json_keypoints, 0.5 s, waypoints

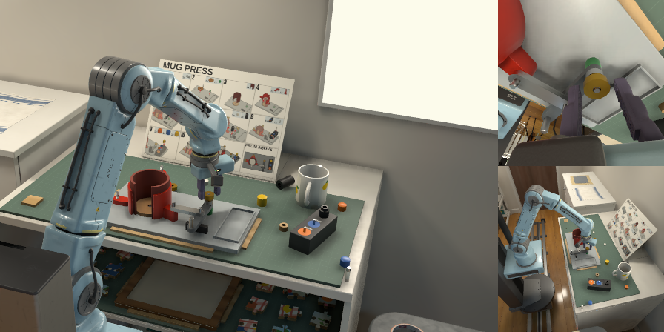R 513 -124 947, 0 1 -100, 78 -63 -1, 35. Base. Camera -823 -572 1762, 86 22 -46, 27 -96 5
{"arm": {"points": [513.3, -125.6, 1066.6, 491.5, -106.8, 946.8, 534.5, -141.9, 946.4]}, "base": [0.0, 0.0, 0.000]}

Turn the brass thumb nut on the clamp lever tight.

{"arm": {"points": [510.2, -137.4, 1066.6, 482.3, -137.9, 946.6, 537.6, -133.3, 946.6]}, "base": [0.0, 0.3, 0.000]}
